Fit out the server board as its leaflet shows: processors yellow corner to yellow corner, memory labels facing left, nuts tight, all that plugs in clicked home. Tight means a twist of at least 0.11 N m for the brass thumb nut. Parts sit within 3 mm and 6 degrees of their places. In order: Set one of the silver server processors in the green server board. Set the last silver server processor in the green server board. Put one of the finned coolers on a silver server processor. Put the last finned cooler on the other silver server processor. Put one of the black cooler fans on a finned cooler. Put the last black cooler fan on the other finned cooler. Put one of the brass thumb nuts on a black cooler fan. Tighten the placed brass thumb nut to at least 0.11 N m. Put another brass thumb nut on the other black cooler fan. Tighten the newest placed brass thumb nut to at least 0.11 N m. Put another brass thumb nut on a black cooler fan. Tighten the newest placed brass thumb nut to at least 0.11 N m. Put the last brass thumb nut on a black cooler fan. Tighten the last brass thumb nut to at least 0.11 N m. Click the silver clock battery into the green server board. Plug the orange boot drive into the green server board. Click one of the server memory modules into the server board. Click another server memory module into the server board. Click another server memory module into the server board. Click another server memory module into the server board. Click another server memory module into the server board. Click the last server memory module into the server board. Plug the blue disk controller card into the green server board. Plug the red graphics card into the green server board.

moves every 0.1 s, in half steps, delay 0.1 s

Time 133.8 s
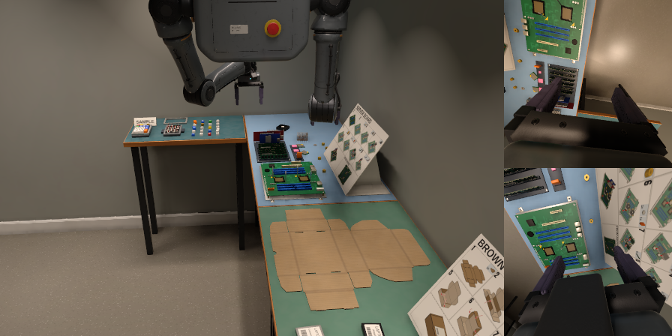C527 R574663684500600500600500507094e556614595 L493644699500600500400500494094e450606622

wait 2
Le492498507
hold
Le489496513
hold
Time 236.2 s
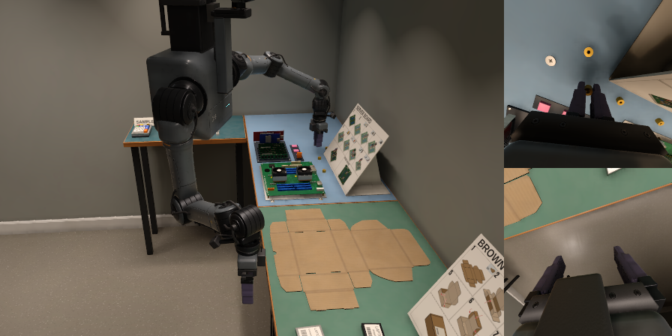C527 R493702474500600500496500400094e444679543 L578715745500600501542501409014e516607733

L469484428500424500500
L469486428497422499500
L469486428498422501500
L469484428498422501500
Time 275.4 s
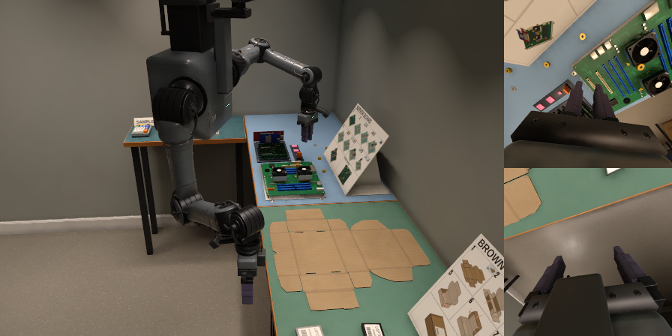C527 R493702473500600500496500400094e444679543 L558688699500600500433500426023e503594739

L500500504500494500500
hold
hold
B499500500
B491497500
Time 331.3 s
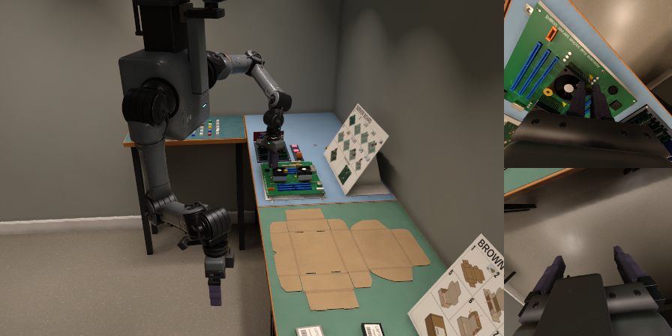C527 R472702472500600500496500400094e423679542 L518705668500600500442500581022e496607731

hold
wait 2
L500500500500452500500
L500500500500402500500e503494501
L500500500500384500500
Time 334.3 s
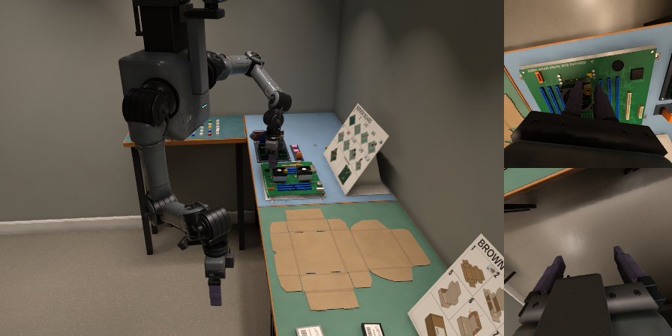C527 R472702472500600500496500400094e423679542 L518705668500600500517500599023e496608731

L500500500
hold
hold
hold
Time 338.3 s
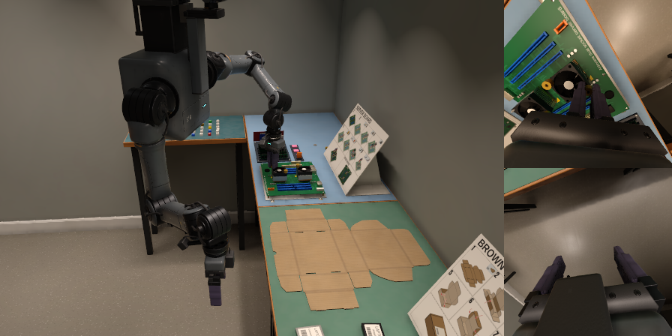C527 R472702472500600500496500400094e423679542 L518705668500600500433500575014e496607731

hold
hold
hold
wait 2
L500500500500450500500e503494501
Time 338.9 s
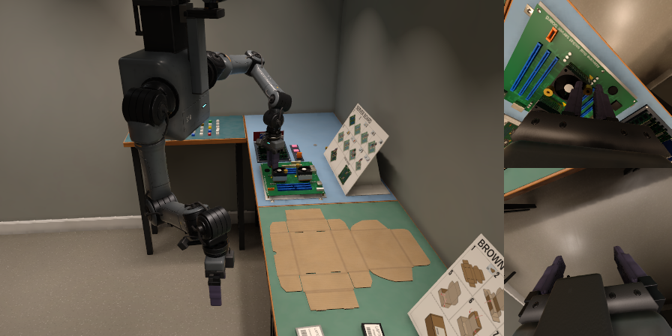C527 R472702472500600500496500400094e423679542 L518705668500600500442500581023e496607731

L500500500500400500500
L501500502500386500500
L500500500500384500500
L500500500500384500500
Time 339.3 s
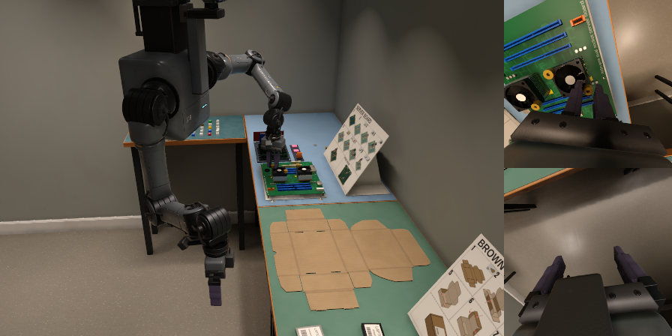C527 R472702472500600500496500400094e423679542 L518705668500600500406500535023e496606731

L500500500500384500500
L500500500500382500500
L500500500500382500500
L500500500500384500500
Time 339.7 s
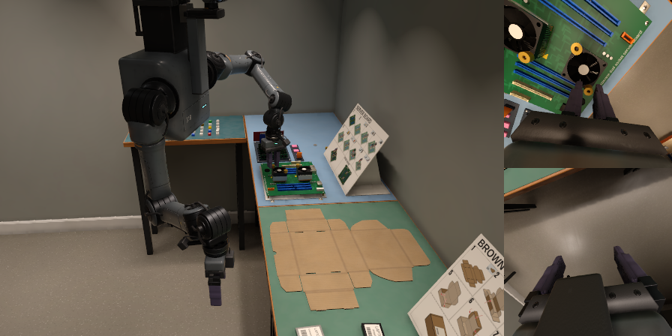C527 R472702472500600500496500400094e423679542 L518705668500600500414500449023e496607731

L500500500500384500500
L500500500500384500500e503496498
L500500500500384500500
L500500500500384500500
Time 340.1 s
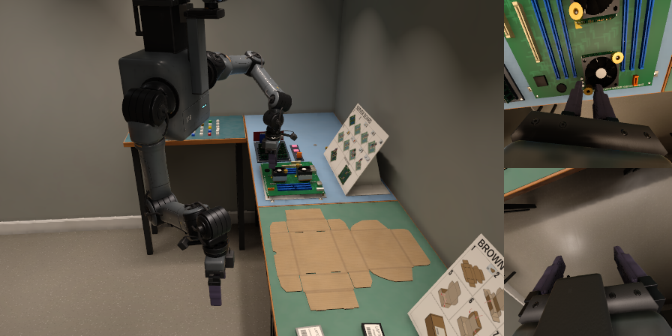C527 R472702472500600500496500400094e423679542 L518705668500600500486500401023e496607731

L498502501500384500500
L500500500500384500500
L502500499500384500500
L500500500500382500500
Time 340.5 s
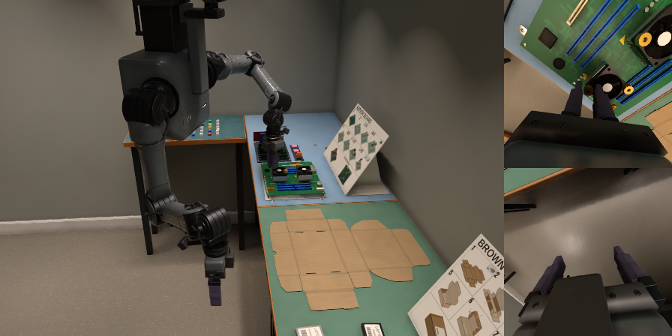C527 R472702472500600500496500400094e423679542 L518705668500600500568500426023e496607731

L500500500500384500500
L500500500500384500500
L500500500500384500500
L500500500500384500500e503494501
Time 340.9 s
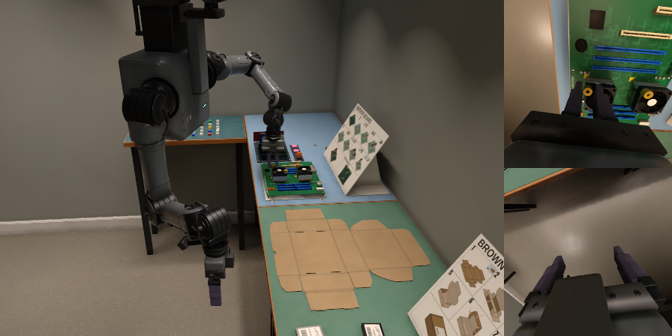C527 R472702472500600500496500400094e423679542 L518705668500600500600500507023e496608731

L500500500500384500500
L502498499500382500500
L500500500498382501500
L500500500498384501500
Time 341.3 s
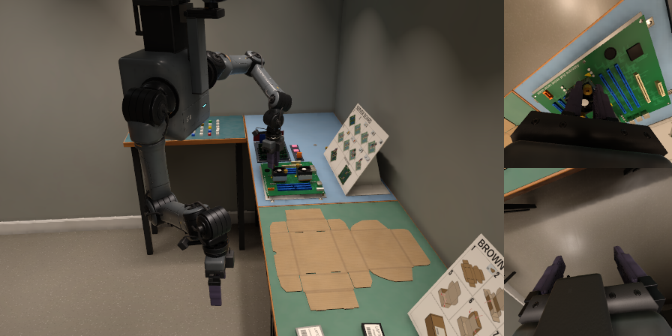C527 R472702472500600500496500400094e423679542 L518705668500600500548500588023e496607731

L500500500500392500486
L500500500500434500500
L500500500500478500500
L500500500500496500500
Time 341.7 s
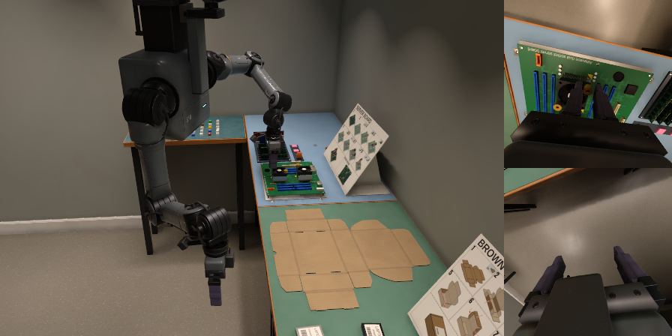C527 R472702472500600500496500400094e423679542 L518705668500600500488500599023e496607731

hold
hold
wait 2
L500500500500550500500
L500500500500600500500
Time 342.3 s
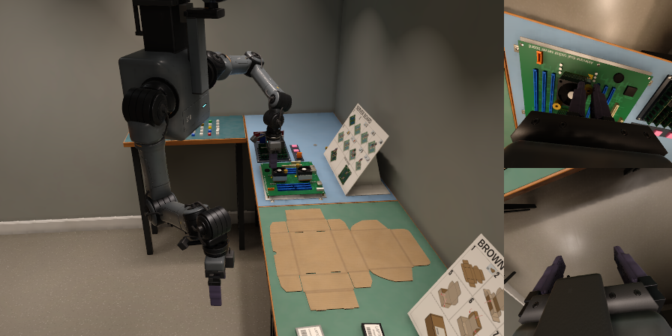C527 R472702472500600500496500400094e423679542 L518705668500600500486500599015e496607731

L500500500500614500500
L498500501500616500500
L498500501500618500500
L498500501500616500500
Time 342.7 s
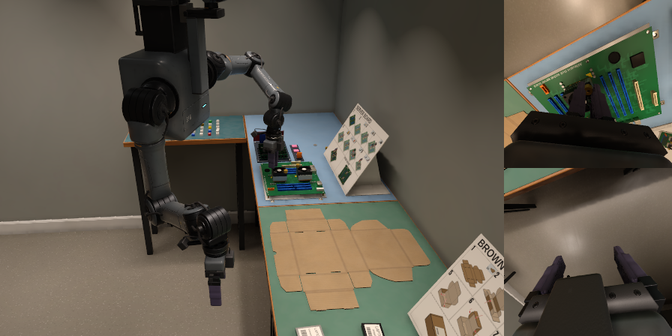C527 R472702472500600500496500400094e423679542 L518705667500600500563500578015e496608731

L501500502500616500500e504494500
L501500502500618500500
L501500502500616500500
L501500502499616498500
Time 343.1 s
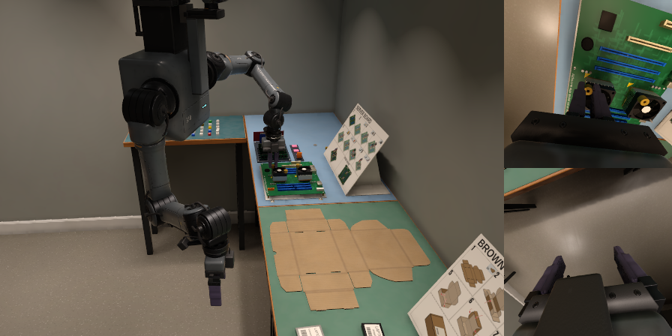C527 R472702472500600500496500400094e423679542 L518705667499600500600501500015e496607731

L501500502499616498500
L501500502502616499500
L501500502502618499500
L500500500500618500500
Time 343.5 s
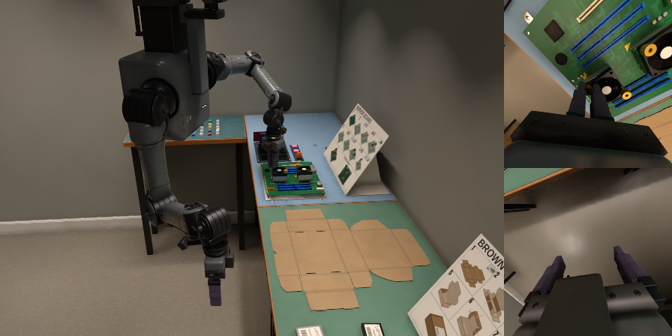C527 R472702472500600500496500400094e423679542 L518705668500600500563500422014e496607731

L500500500500616500500
L500500500500616500500e503492501
L500500500500616500500
L500500500500616500500
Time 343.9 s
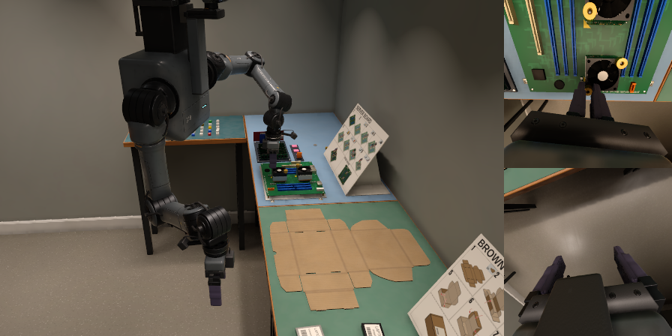C527 R472702472500600500496500400094e423679542 L518705667500600500479500402014e496607731

L500500500500618500500
L498500501500618500500
L501500502500616500500
L501500502500616500500
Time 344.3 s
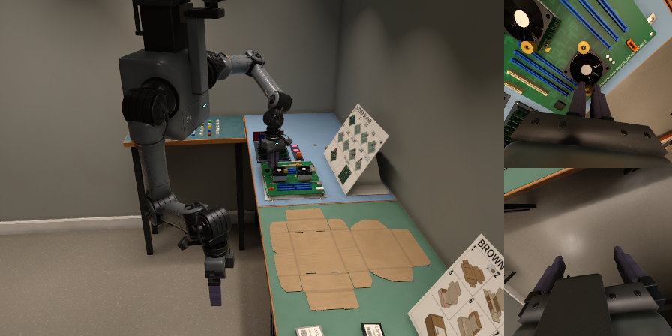C527 R472702472500600500496500400094e423679542 L518705667500600500411500455014e496607731

L501500502500618500500
L501500502500618500500
L501500502500616500500
L501500502500608500510
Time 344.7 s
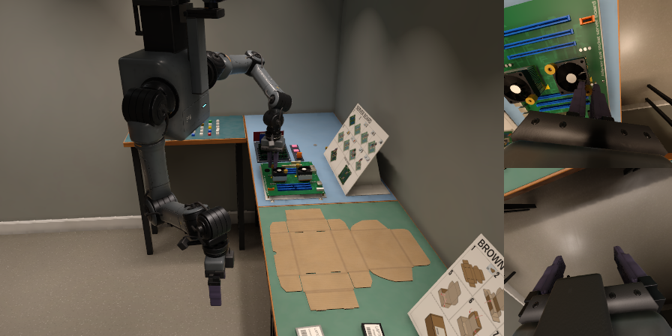C527 R472702472500600500496500400094e423679542 L518705667500600500409500541014e496607731

L501500502500568500509
hold
hold
L501498502500500500500
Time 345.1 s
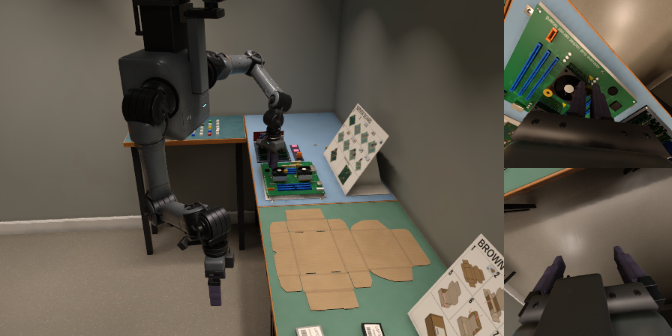C527 R472702472500600500496500400094e423679542 L518705668500600500441500581019e496607731

hold
L499500498
hold
hold
hold
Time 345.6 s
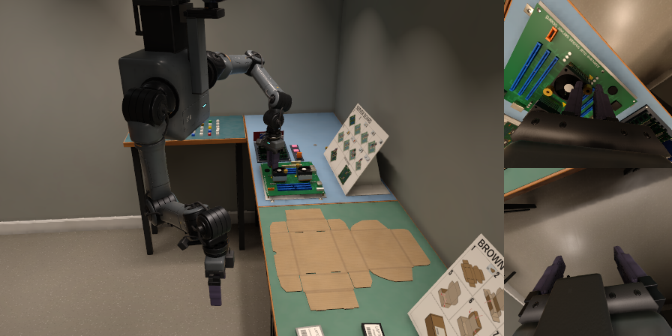C527 R472702472500600500496500400094e423679542 L518705668500600500441500581023e496607731

L500500500500452500500
L502500499500402500500e503496501
L500500500500384500500
L500500500500384500500
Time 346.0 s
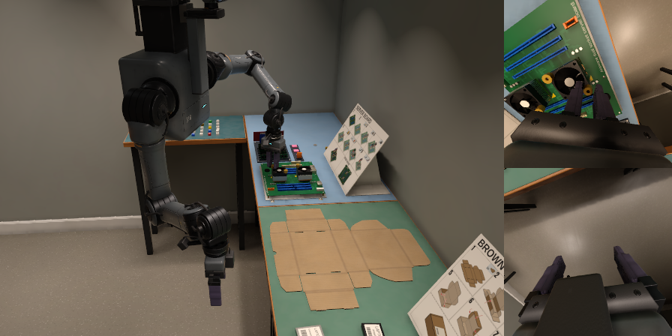C527 R472702472500600500496500400094e423679542 L518705667500600500411500545023e496606731

L498500501500384500500
L500500500500384500500
L500500500500382500500
L500500500500382500500
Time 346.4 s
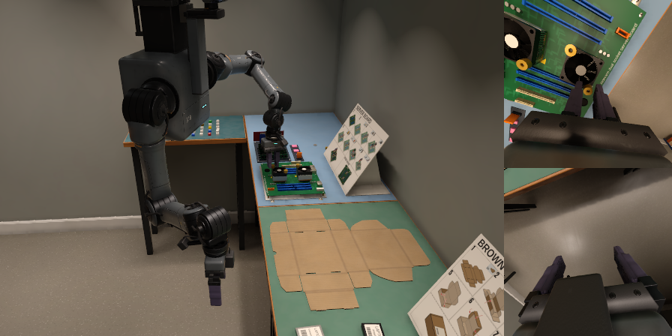C527 R472702472500600500496500400094e423679542 L518705668500600500409500459023e496606731

L500500500500384500500
L500500500500384500500
L500502500500384500500e503498498
L500502500500384500500
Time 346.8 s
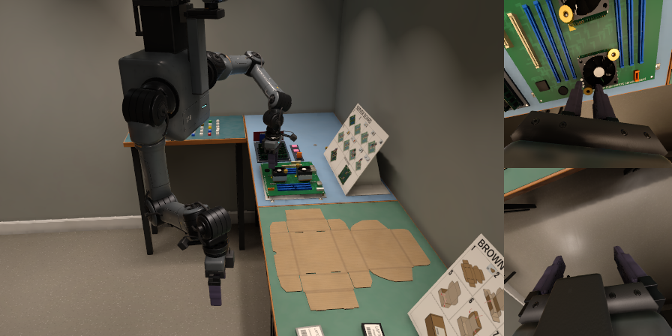C527 R472702472500600500496500400094e423679542 L518705668500600500475500403023e496607731

L502500499500384500500
L500500500501384502500
L500500500500384500500
L500500500500384500500
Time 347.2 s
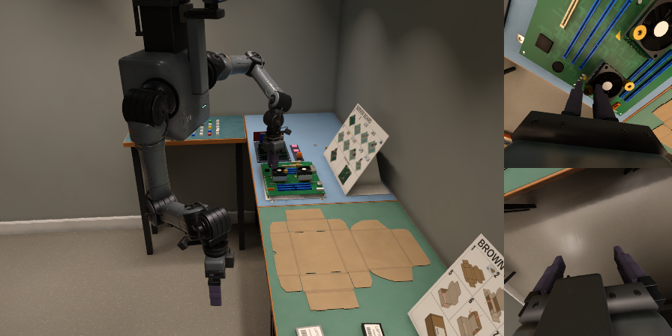C527 R472702472500600500496500400094e423679542 L518705668500600500559500419023e496607731

L498500501500382500500
L500500500500382500500
L502500499500384500500
L500500500500384500500e503494501
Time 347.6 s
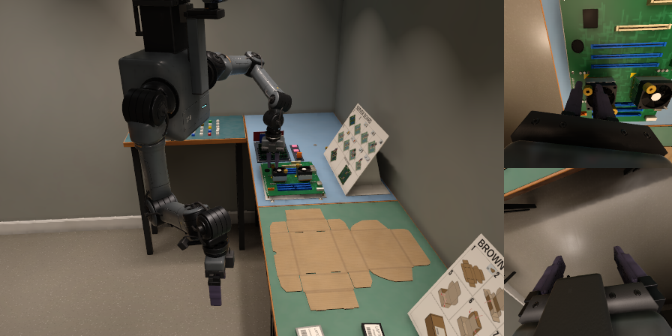C527 R472702472500600500496500400094e423679542 L518705668500600500600500496023e496608731

L500500500500384500500
L500500500500384500500
L500500500500384500500
L500500500500384500500
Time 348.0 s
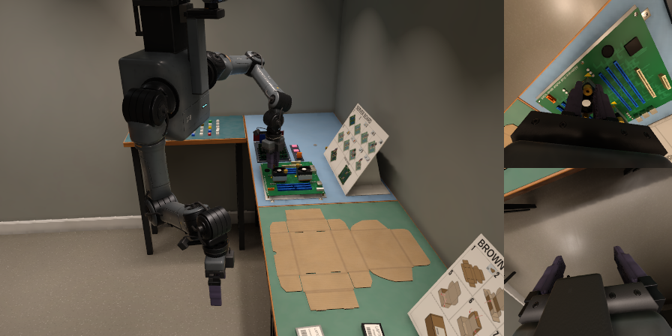C527 R472702472500600500496500400094e423679542 L518705668500600500566500575023e496607731

L500500500500384500500
L500500500500392500486
L500502500500432500500
L500500500500476500500
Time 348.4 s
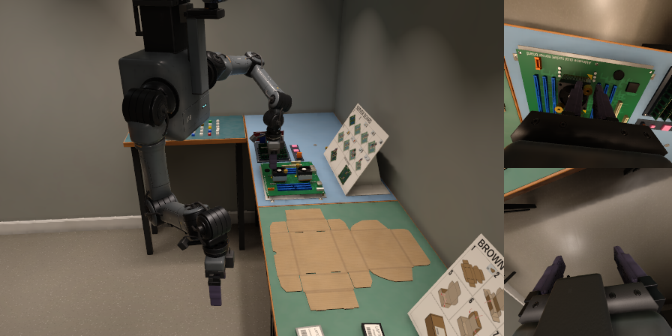C527 R472702472500600500496500400094e423679542 L518706668500600500491500600023e496608731

hold
hold
hold
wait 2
L500500500500550500504
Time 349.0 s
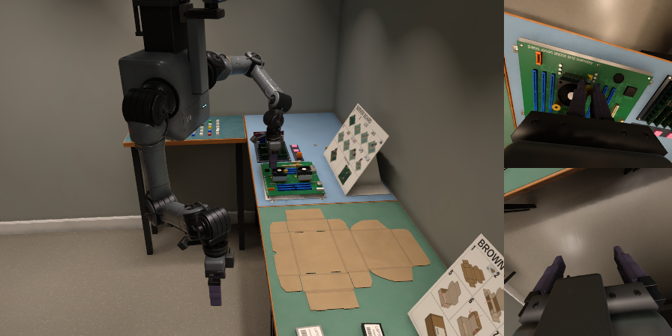C527 R472702472500600500496500400094e423679542 L518706668500600500487500599015e496608731

L500500500500598500500
L500500500500614500500
L500500500500616500500
L500500500500618500500e503492501
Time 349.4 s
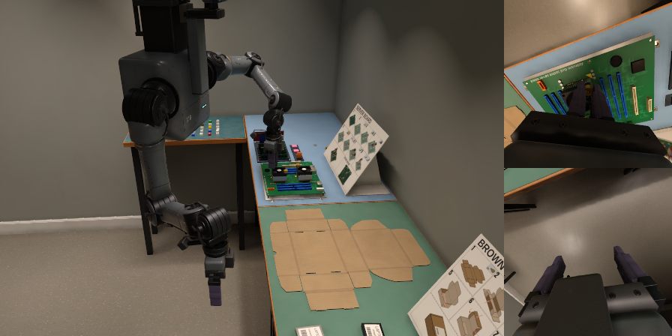C527 R472702472500600500496500400094e423679542 L518706668500600500553500585015e496608731

L500500500500618500500
L502500499500618500500
L500500500500616500500
L500500500500616500500
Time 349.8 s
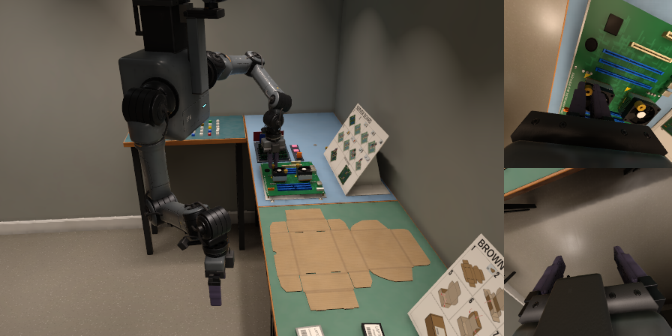C527 R472702472500600500496500400094e423679542 L518706668500600500599500511014e496607731

L500500500500616500500
L500500500500618500500
L500500500500618500500
L500500500500616500500
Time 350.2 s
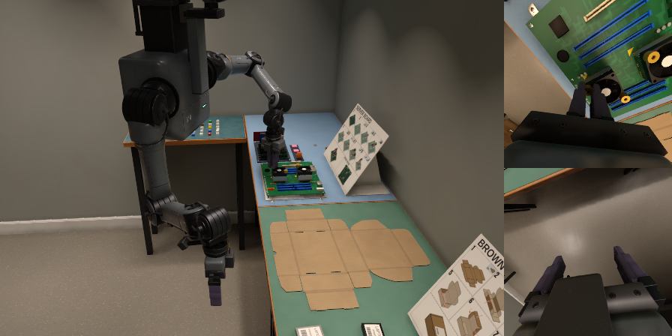C527 R472702472500600500496500400094e423679542 L518706668500600500571500430014e496607731

L500500500500616500500
L500500500500618500500
L500498500500618500500e503494501
L500498500500616500500
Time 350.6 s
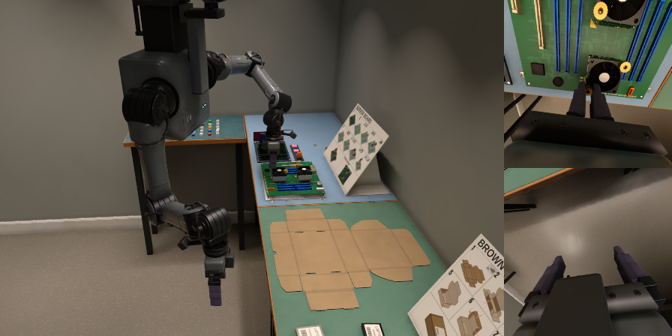C527 R472702472500600500496500400094e423679542 L518706668500600500490500400014e496607731

L500498500500616500500
L500498500500618500500
L500498500500618500500
L500498500500618500500
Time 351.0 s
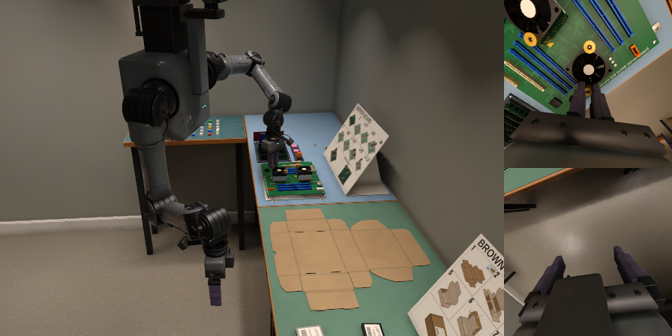C527 R472702472500600500496500400094e423679542 L518706668500600500416500445014e496607731

L500498500500618500500
L500498500500616500500
L500498500500616500500e503492501
L500498500500618500500
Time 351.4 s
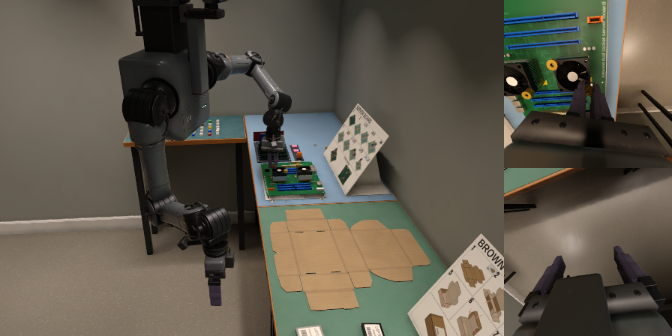C527 R472702472500600500496500400094e423679542 L518706668500600500405500530014e496607731

L500498500500610500510
L500498500500568500509
L500498500500524500500
hold
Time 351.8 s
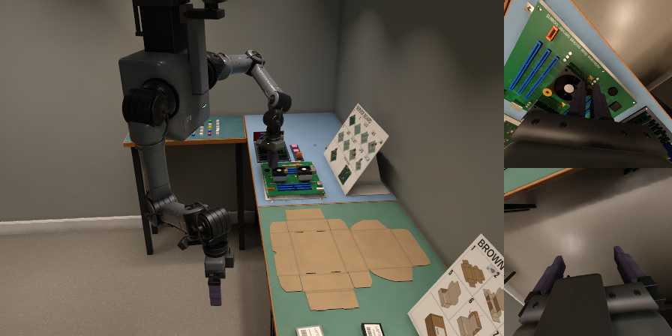C527 R472702472500600500496500400094e423679541 L518706668500600500441500581015e496606731

hold
hold
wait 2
L501500502500450500500
L500500500500402500500
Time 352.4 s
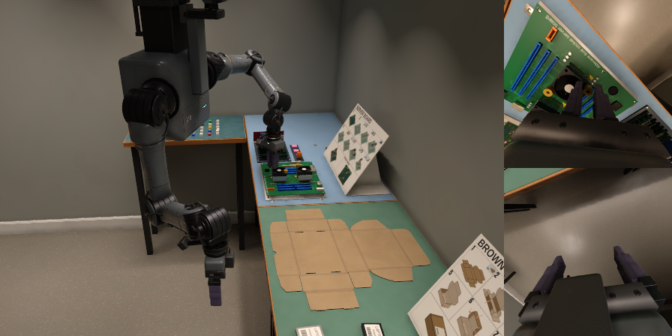C527 R472702472500600500496500400094e423679541 L518705667500600500437500578023e496606731

L500500500500386500500
L500500500500384500500
L500500500500384500500
L500500500500384500500
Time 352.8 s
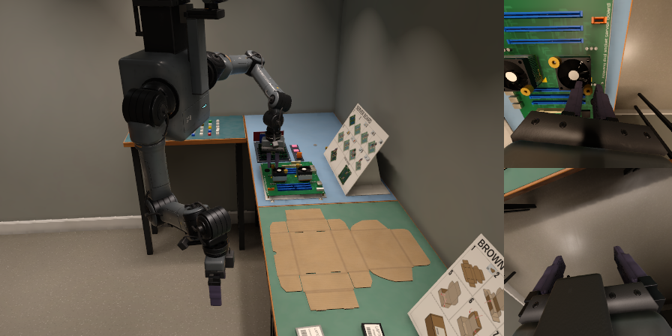C527 R472702472500600500496500400094e423679542 L518705668500600500400500491023e496607731

L500500500500382500500
L500500500500382500500e503496498
L500500500500384500500
L502500499500384500500
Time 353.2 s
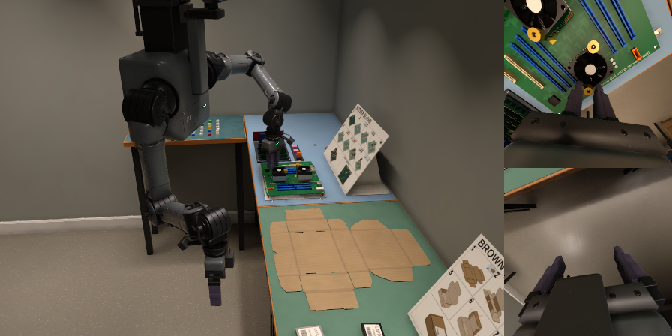C527 R472702472500600500496500400094e423679542 L518705668500600500436500423023e496607731

L500502500500384500500
L500500500500384500500
L500500500500384500500
L500500500500384500500
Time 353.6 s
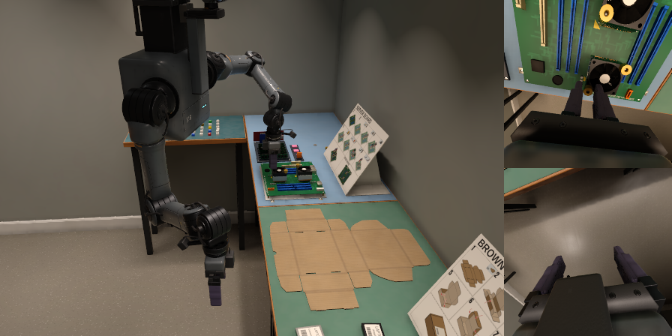C527 R472702472500600500496500400094e423679542 L518706668500600500519500402023e496607731

L500500500500384500500
L500500500500382500500
L500500500500382500500
L500500500500384500500e502498499
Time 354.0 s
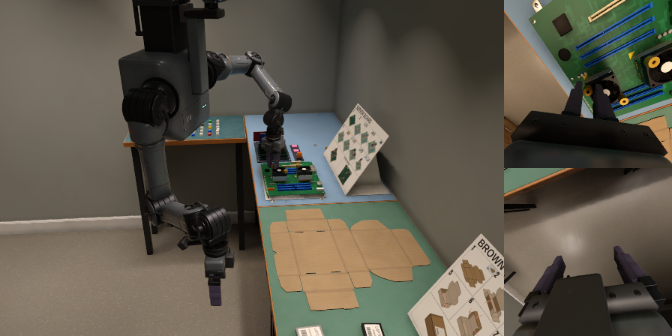C527 R472702472500600500496500400094e423679542 L518706668500600500588500453023e496607731

L500500500500384500500
L500498500500384500500
L498500501500384500500
L500500500500384500500
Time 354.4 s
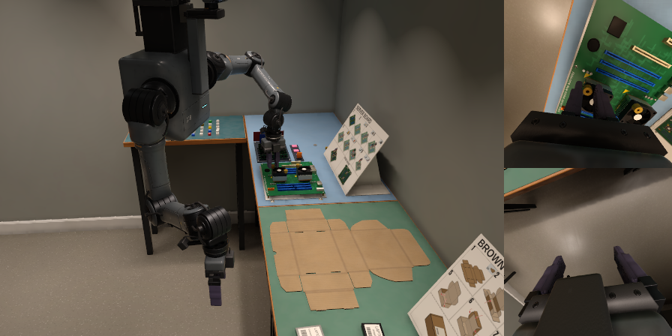C527 R472702472500600500496500400094e423679542 L518705668500600500592500539023e496607731

L500500500500384500500
L500500500500384500500
L502500499500382500500e503496501
L500500500500392500486
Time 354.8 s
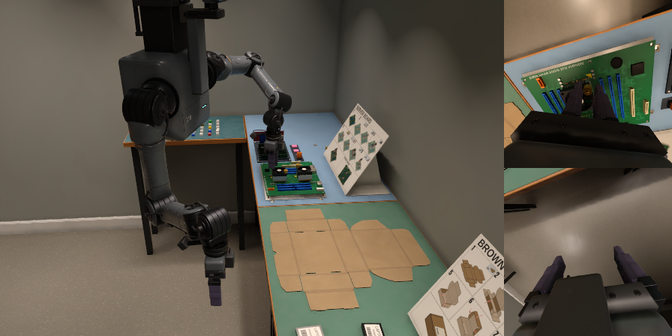C527 R472702472500600500496500400094e423679542 L518705668500600500527500596023e496608731

L500500500500434500500
L499500498498476501500
hold
L500500500
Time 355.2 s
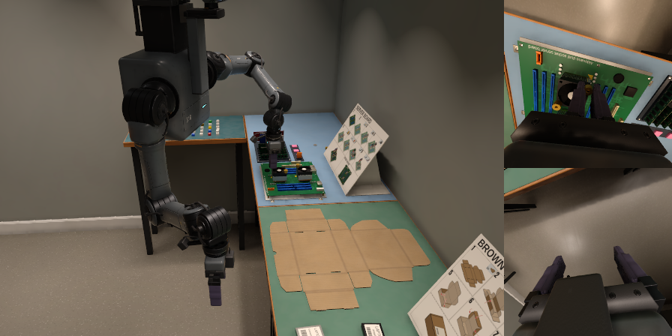C527 R472702472500600500496500400094e423679542 L518706668500600500486500599015e496607731

hold
L500500500500500500494
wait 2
L500500500500550500500
L500500500500600500500
L500500500500616500500
L500500500500618500500
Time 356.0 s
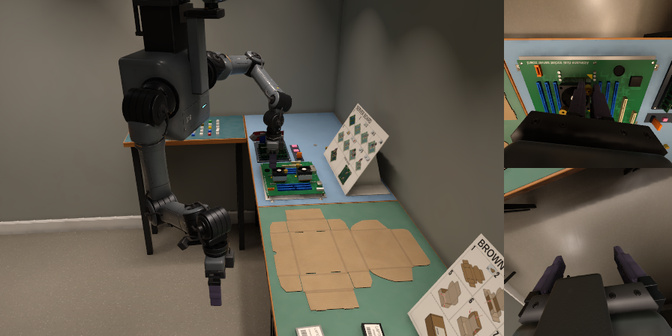C527 R472702472500600500496500400094e423679542 L518706668500600500523500597014e496607731

L500500500500618500500
L500500500500616500500
L500500500499616498500
L501500502499618498500e502492499
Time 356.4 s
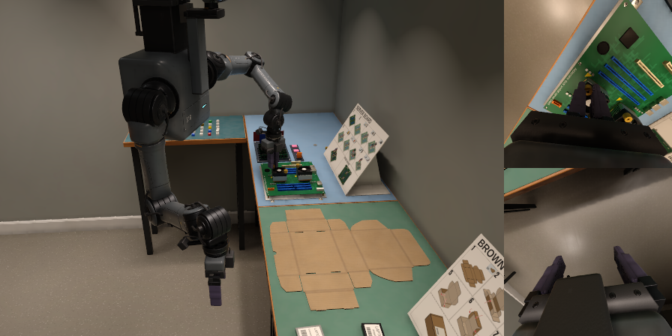C527 R472702472500600500496500400094e423679542 L518706667499600500590501544014e496608731

L501500502500618500500
L501500502502618499500
L501500502502618499500
L501500502500618500500
